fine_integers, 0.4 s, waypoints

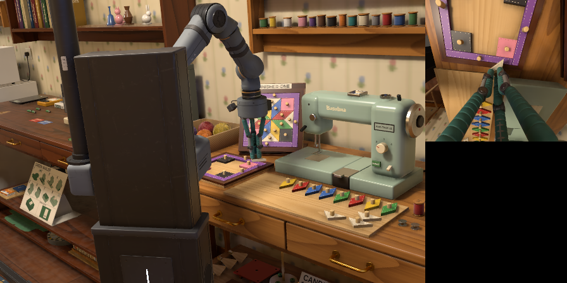R 520 -144 832, 0 -1 -100, 95 30 0, 10. Base. Camera -1140 -462 1376, 93 26 -28, 25 -97 -8
52000,-14358,83232,18565,25303,-80,1044,0,0,0

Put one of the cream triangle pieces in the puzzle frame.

58699,-8401,83250,18270,25542,-82,94,-17,-13,6
